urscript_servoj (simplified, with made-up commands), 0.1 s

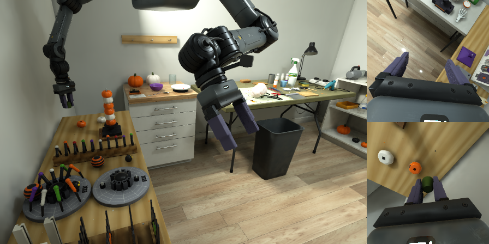R joints 67 48 -126 81 -35 -8 -172, 388 -382 896, 0 0 -100, 90 44 0, 28. L joints -35 32 27 113 -11 -89 -79, 236 631 1086, -9 64 -77, 99 14 0, 94. Torso joints 767. Base. Camera 592 852 1297, -59 -69 -42, -77 64 2
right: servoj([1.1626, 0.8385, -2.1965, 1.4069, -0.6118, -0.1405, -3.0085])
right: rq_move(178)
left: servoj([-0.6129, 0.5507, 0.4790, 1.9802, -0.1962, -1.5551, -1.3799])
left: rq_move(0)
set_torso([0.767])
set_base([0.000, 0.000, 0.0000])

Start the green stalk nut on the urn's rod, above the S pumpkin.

right: servoj([1.2410, 0.8772, -2.2367, 1.6186, -0.6542, -0.2464, -3.0091])
right: rq_move(204)
left: servoj([-0.6129, 0.5507, 0.4794, 1.9811, -0.1964, -1.5559, -1.3804])
